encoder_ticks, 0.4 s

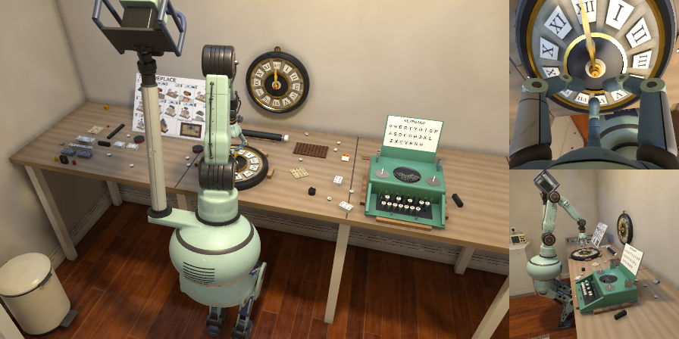R joints -13 0 132 -4 37 146, 303 69 883, 1 0 -100, -66 -76 -1, 28, tips 0 -22 133, 19 11 132, -19 11 132. Torso joints 182. Base. Camera -1042 -434 1858, 77 23 -60, 27 -96 -2
1904,2050,3553,2004,2463,3714,28,0,-22,133,19,11,132,-19,11,132,182,0,0,2048

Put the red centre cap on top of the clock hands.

1903,2049,3555,2002,2463,3717,28,0,-22,133,19,11,132,-19,11,132,182,-31,38,2048
